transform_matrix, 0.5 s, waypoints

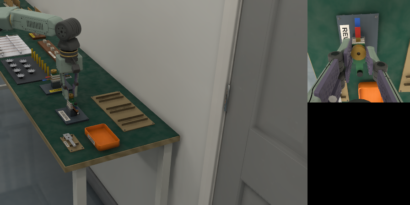R 646 -70 95, 0 0 -100, 99 -13 0, 22. Camera -10 -1458 867, 53 71 -47, 82 -58 6
matrix: 0.135 0.991 0.001 0.646 0.991 -0.135 0.001 -0.070 0.002 0.001 -1.000 0.095; gripper: 0.022

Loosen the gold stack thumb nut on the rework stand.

matrix: -0.866 0.500 0.006 0.646 0.500 0.866 -0.003 -0.071 -0.007 0.001 -1.000 0.095; gripper: 0.016
